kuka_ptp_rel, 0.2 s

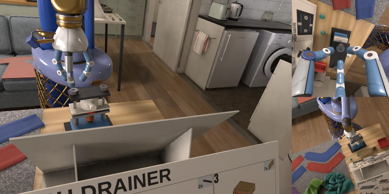R joints -16 25 -50 99 21 65 172, 469 -174 1005, 0 0 -100, -85 53 0, 36, tips 0 -26 147, 22 13 147, -22 13 147. Torso joints 503. Base. Camera 980 -381 1285, -61 61 -52, 65 75 12

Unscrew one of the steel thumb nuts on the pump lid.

PTP_REL {A1 -0.05, A2 0.10, A3 -0.08, A4 0.10, A5 0.23, A6 -0.09, A7 0.42}
GRIP(35.3)
